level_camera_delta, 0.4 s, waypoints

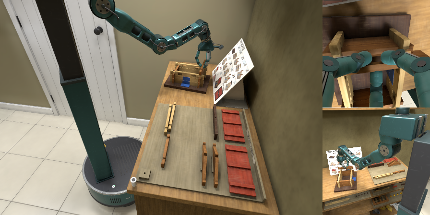R 269 561 1140, -3 98 -19, -75 -15 -64, 16, tips 0 -16 152, 14 8 152, -14 8 150. Base. Camera 704, 0 62 78, 100 0 0

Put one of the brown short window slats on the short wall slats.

R500502499500500500485t500503499i497498498m508496496 B500500500
